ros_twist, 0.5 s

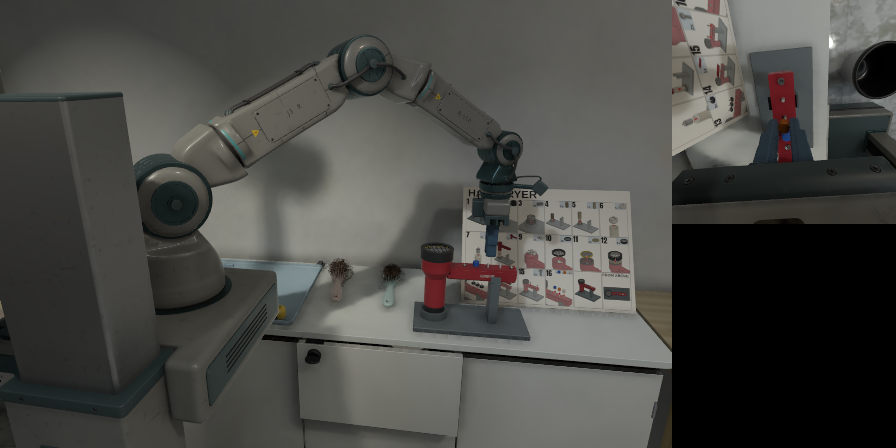R 446 -524 182, 0 0 -100, -100 -2 0, 13. Base. Camera -568 -400 557, 93 20 -31, 21 -98 -2

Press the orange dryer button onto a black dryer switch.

twist: {linear: {x: -0.001, y: 0.004, z: -0.014}, angular: {x: 0.00, y: 0.00, z: 0.00}}
gripper: {position: 0.007}
cmd_vel: {linear: {x: 0.000, y: 0.000}, angular: {z: 0.000}}
